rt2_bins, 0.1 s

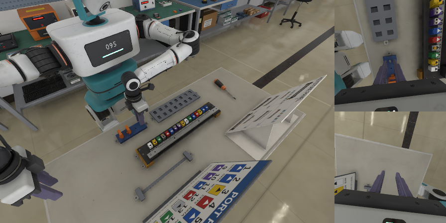R 419 -430 183, 0 0 -100, -100 7 0, 40. L 309 -35 53, 0 0 -100, 99 -12 0, 22. Base. Camera 750 -260 679, -47 45 -76, 70 71 -1

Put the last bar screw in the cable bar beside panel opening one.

0 128 128 128 128 128 128 175 128 127 121 128 128 128 211 128 128 128
